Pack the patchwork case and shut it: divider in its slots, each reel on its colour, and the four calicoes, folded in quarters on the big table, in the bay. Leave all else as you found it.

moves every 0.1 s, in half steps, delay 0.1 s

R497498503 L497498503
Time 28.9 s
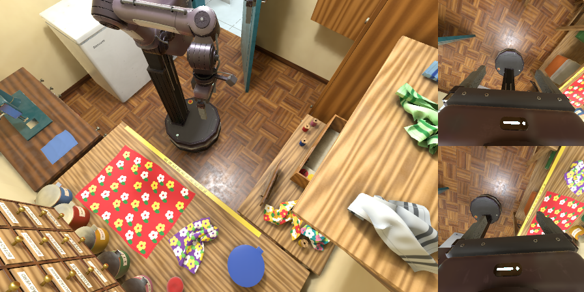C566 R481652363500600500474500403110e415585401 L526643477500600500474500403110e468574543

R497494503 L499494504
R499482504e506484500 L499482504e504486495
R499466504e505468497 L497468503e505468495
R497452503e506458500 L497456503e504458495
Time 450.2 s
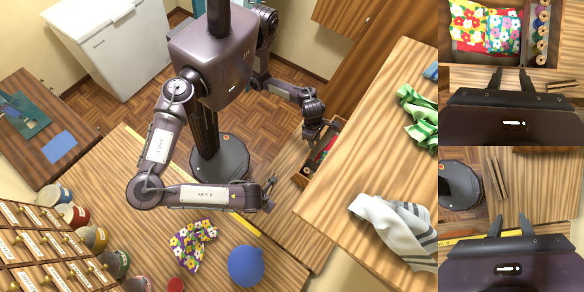C566 R535718287530595512577483438036e443629280 L599715350534590472436501423037e541700435

B495498459
B494497447
B494497438
B493497432
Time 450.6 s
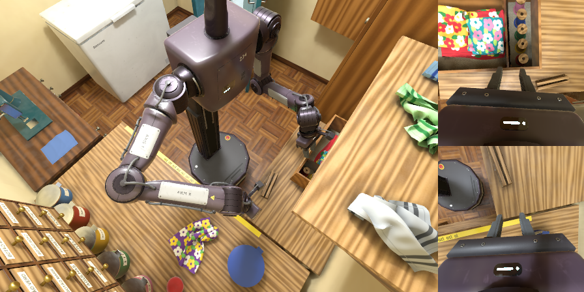C566 R518718282532595508568483429036e426629286 L589715337530590468427500432037e542700429

B493496429
B493496429
B493497433
B494497440
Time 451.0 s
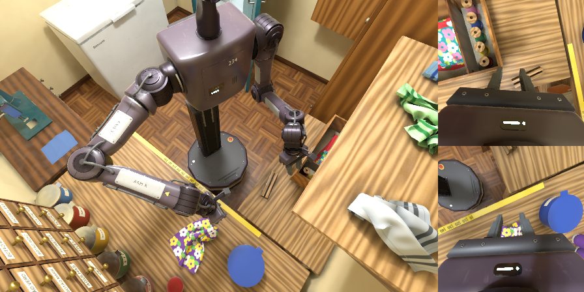C566 R487718278533595501552483416036e398629301 L568715316523590463414501449037e542700416

B495497449
B496498460
B497499474
B499499488
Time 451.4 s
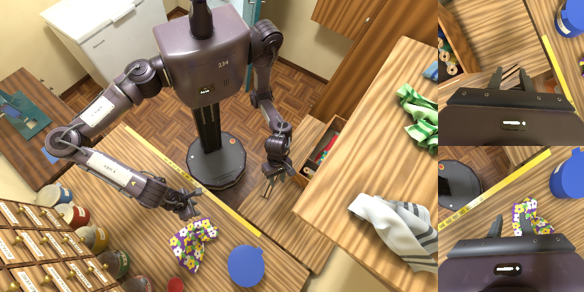C566 R463718279533594496537483409036e379629317 L549715304517590460407501463037e540700407

B500499492
L501500502 B499498483
B498496467
B496494453
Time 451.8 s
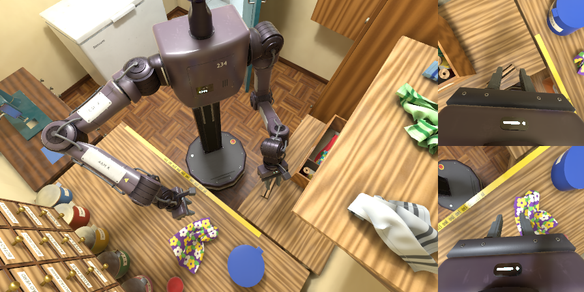C566 R458718280532595494533483407036e375629321 L545715301514590459405500468037e539700404

B495493443
B495492436
B495492431
B494492430
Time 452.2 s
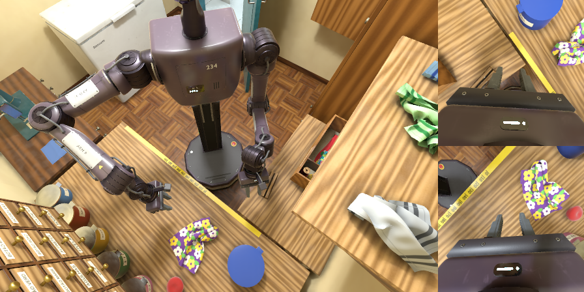C566 R432718286531595489517483403036e357629341 L521715292507590457401501484037e533700395

B494492432
B495492437
B496493446
B497495457
